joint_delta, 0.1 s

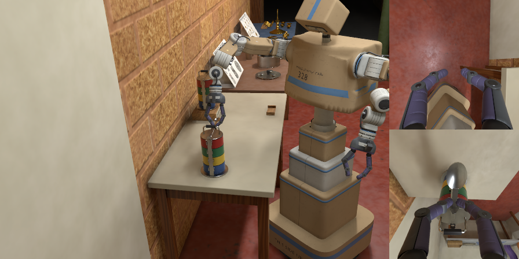R joints 110 14 -118 58 -55 24 13, 590 -168 947, 28 25 -93, -65 76 1, 4, tips 0 -10 146, 0 11 146. L joints 113 78 -121 124 -61 -21 -95, 385 437 860, 43 4 -90, 64 -71 28, 25, tips 0 21 145, 0 -20 146. Torso joints 454. Base. Camera 1558 1142 1722, -49 -75 -44, -81 58 -9

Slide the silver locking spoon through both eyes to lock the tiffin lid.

R496491499487504501498496t500513494i500480490 L500500500500500500500501t500501500i500500500
